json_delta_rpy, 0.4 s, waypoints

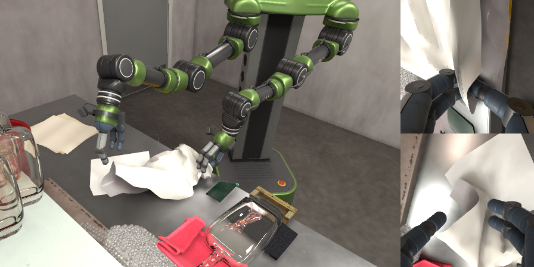R 670 -713 890, 3 -3 -100, -96 27 -3, 52, tips 0 -35 146, 12 34 147, -12 34 147. L 612 -431 777, 44 -62 -65, -37 53 -76, 0, tips 0 7 144, 12 -6 145, -12 -3 146. Camera 1350 -570 1403, -83 13 -55, 11 99 7

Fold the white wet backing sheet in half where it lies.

{"right": {"position": {"x": 0.9, "y": 16.3, "z": -34.2}, "rotation": {"roll": 6.4, "pitch": 4.3, "yaw": -9.5}, "thumb": {"thumb_x": 0.0, "thumb_y": -0.3, "thumb_z": 0.0}, "index": {"index_x": 0.0, "index_y": -0.3, "index_z": 0.1}, "middle": {"middle_x": 0.0, "middle_y": 0.4, "middle_z": 0.1}}, "left": {"position": {"x": -0.1, "y": 0.6, "z": -1.5}, "rotation": {"roll": -0.1, "pitch": -0.1, "yaw": 0.0}, "thumb": {"thumb_x": 0.0, "thumb_y": -10.7, "thumb_z": -5.7}, "index": {"index_x": 0.0, "index_y": 8.3, "index_z": -4.2}, "middle": {"middle_x": 0.0, "middle_y": 9.7, "middle_z": -4.7}}}
